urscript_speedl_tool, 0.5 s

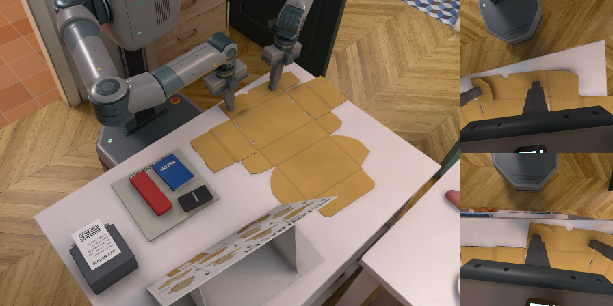R 27 1001 943, 11 99 8, 81 -14 57, 0. L 175 1005 1047, -11 99 -8, 81 14 57, 0. Base. Camera 1021, 2 80 60, 100 -3 0

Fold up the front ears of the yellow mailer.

speedl(in_tool([0.000, 0.000, 0.000, 0.00, 0.00, 0.00]), a=5) # right
rq_move(255) # right
speedl(in_tool([-0.001, 0.034, -0.037, -0.02, 0.00, 0.00]), a=5) # left
rq_move(255) # left
set_base([0.000, 0.000, 0.000])
